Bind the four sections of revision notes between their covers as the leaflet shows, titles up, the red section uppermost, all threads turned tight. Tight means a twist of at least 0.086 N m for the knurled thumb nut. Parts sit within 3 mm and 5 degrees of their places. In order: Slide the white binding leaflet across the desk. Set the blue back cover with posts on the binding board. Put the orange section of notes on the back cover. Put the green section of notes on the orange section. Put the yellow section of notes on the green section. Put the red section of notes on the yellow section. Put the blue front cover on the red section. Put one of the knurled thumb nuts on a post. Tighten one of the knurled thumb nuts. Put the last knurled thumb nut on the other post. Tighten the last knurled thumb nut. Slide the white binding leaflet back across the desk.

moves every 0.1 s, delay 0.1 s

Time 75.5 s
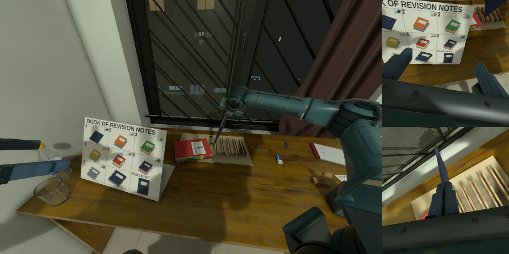C534 R546582403506569572589529465002e599540313 L424550297531563572590506457110e370564214

R485501489510511510500
R483503489510511511500
R482505488510511511500
R481507488510511511500
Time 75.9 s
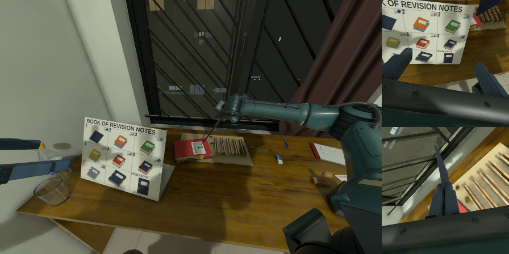C534 R540582398508559581576549457002e598542314 L424549297531563572590506457110e370564215

R480509488510512511500
R480512488510512511500
R479513487511512510500
R480515488511511510500
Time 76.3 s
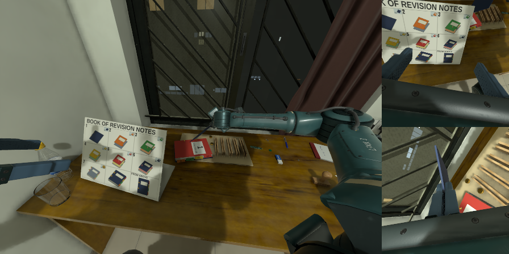C534 R531586393514548587559566454002e591547319 L424549297531563572590506457110e370564215

R479517488510511511500
R480520488510512511500e473518512
R481521488510512511500e470519511
R483524489511511511500e471522508
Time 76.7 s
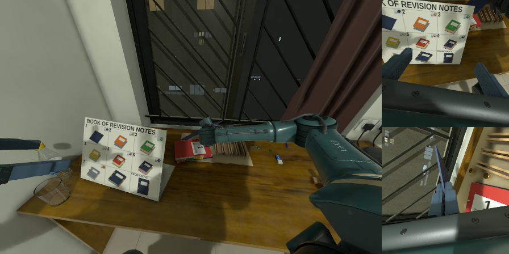C534 R523594387523537590539581457002e580555324 L424550297531563572590506457110e370564215

R484526490511511511500
R486528490510511510500
R487529491510511510500
R490530492510511510500
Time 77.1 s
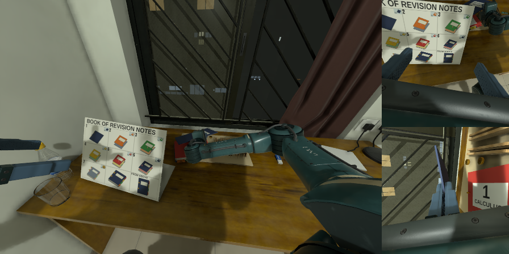C534 R516605383533527590519592466002e567567325 L424550297531563572590506457110e370564215

R492529493509510510500
R494524495506507507500
R497518497503503503500
R499510499
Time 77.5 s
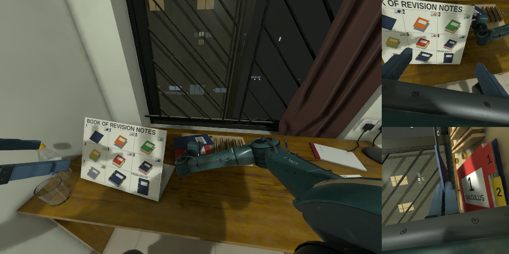C534 R513617380542521588504597475002e559576323 L424550297531563572590506457110e370564215

hold
hold
R500502500
R500504500
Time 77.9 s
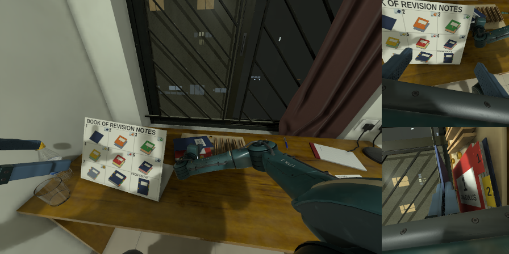C534 R513618380541521589504597475002e558576322 L424550297531563572590506457110e370564215

R500505500
R500505500
R500505500500500501500
R500505500e497500501
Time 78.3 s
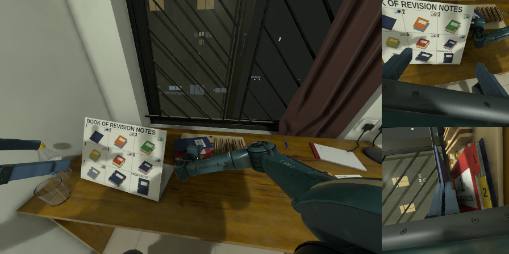C534 R513621380541521588504597475002e558577322 L424550297531563572590506457110e370564215

R500506500
R500507500
R500507500
hold
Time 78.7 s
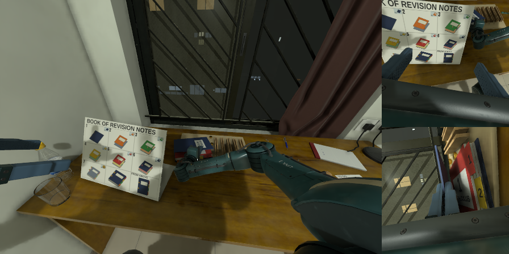C533 R513622380541520589503597477002e557578322 L424549297531563572590506457110e370564215

hold
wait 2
R500504500
hold
R500503499
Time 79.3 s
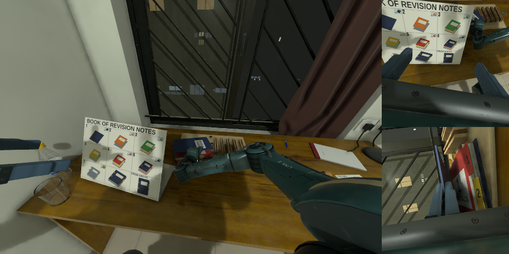C533 R513623380541520589503597477002e557578322 L424549297531563572590506457110e370564215

hold
hold
hold
R501500497497501499510
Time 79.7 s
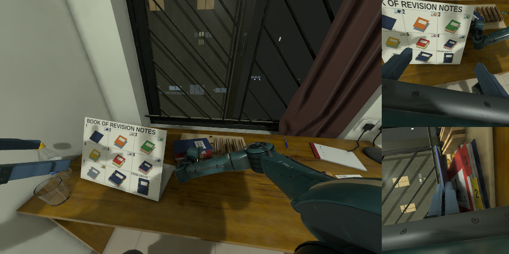C534 R513623380541521589503597476002e557578322 L424549297531563572590506457110e370564215

R501499494494501499526
R501500491488500498500
R501501490484500498500
R502504488482501498500
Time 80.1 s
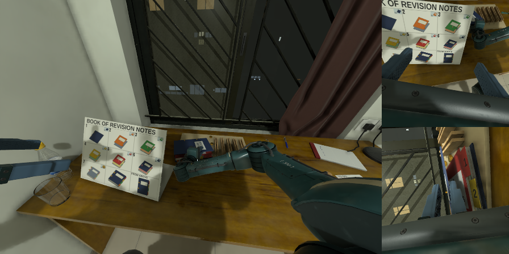C534 R513623377542531585506593464026e559576322 L424549297531563572590506457110e370564215

R502505487481500497500
R503499487482498497500
R504491490483495497500
R506483504485491497500
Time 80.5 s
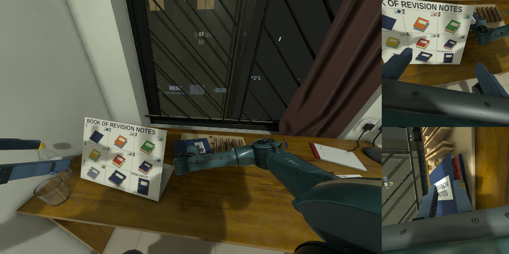C534 R514623372543550575510580441028e564573323 L424549297531563572590506457110e370564215

R508479520487488498500e524474504
R512480533488486498500e524472503
R515485541488485498500
R518491547489484498500
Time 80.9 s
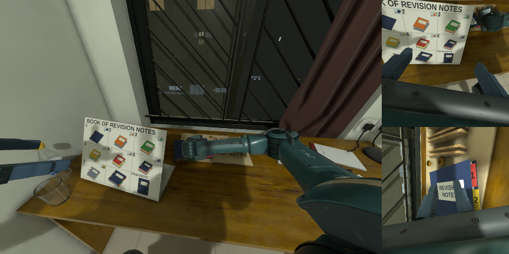C534 R518615381531563571526566430028e573562324 L424550297531563572590506457110e370564215

R519496550490484499500
R520501550491484499500
R519504550492484499500
R518510547492483499500
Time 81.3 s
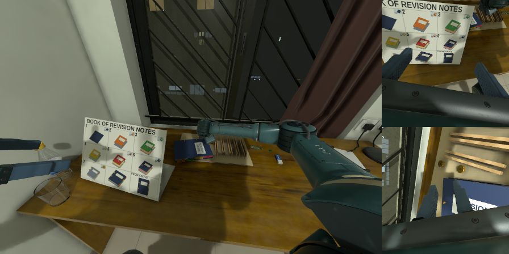C534 R526614402517573566544555428028e577558324 L424550297531563572590506457110e370564215

R515514541492483499500
R512517532493483499500
R507519523494484499500
R504518513496488499500
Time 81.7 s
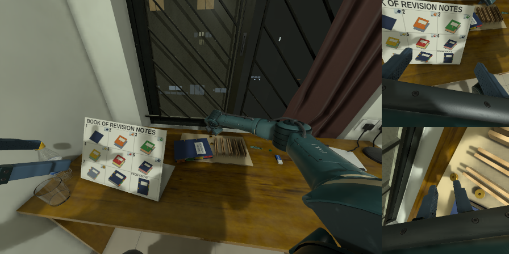C534 R532620418503580560561546436028e572559326 L424550297531563572590506457110e370564215

R502514505498491499500
R500508501499490495500
R500503500500485490500
R499501500501478484500
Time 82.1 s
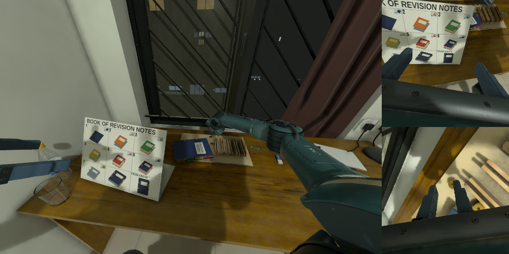C534 R532625421497582557573540445028e569561326 L424550297531563572590506457110e370564215

R500500500501472480500
R500500500501469478500
R500500500501470479500e499493503
R500501500500474482500
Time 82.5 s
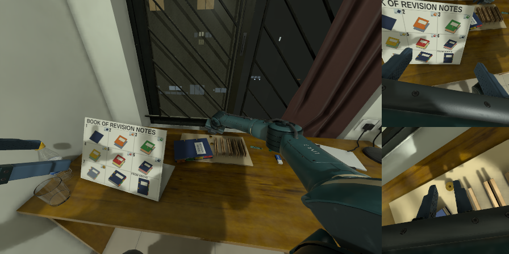C534 R532625421497582557597516482028e570559326 L424550297531563572590506457110e370564215

R500499500500481487500
R500500500500490493500
hold
hold
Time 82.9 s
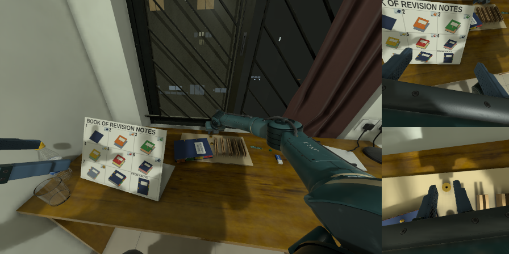C534 R532625421497582557600500505028e569558327 L424549297531563572590506457110e370564215

R500500500500500500500
hold
R501500499
R503500499 B500500501
R508500499500501500500 B501501504
R512500498500502500500 B502502507
